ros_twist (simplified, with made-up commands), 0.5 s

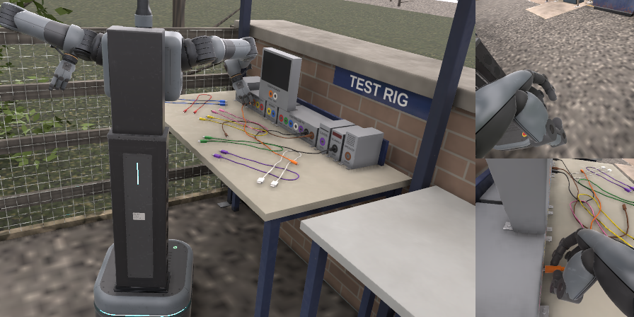R 561 -471 880, 24 -41 -88, -97 -14 -19, 0, tips 13 36 107, 25 55 110, 6 45 63, -14 43 56. L 279 440 989, 5 47 -88, 97 19 15, 19, tips 17 -22 108, 26 -70 109, 6 -44 75, -13 -40 67. Base. Camera -1668 -260 1568, 91 -7 -41, -4 -100 7

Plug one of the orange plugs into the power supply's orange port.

right_twist: {linear: {x: 0.005, y: -0.009, z: -0.003}, angular: {x: -0.03, y: -0.01, z: -0.01}}
right_gripper: {position: 0.000}
right_thumb: {thumb_x: 0.000, thumb_y: 0.000, thumb_z: 0.000}
right_index: {index_x: 0.000, index_y: 0.000, index_z: 0.000}
right_middle: {middle_x: 0.000, middle_y: 0.000, middle_z: 0.000}
right_ring: {ring_x: 0.000, ring_y: 0.000, ring_z: 0.000}
left_twist: {linear: {x: 0.000, y: 0.000, z: 0.000}, angular: {x: 0.00, y: 0.00, z: 0.00}}
left_gripper: {position: 0.019}
left_thumb: {thumb_x: 0.000, thumb_y: 0.000, thumb_z: 0.000}
left_index: {index_x: 0.000, index_y: 0.000, index_z: 0.000}
left_middle: {middle_x: 0.000, middle_y: 0.000, middle_z: 0.000}
left_ring: {ring_x: 0.000, ring_y: 0.000, ring_z: 0.000}
cmd_vel: {linear: {x: 0.000, y: 0.000}, angular: {z: 0.000}}
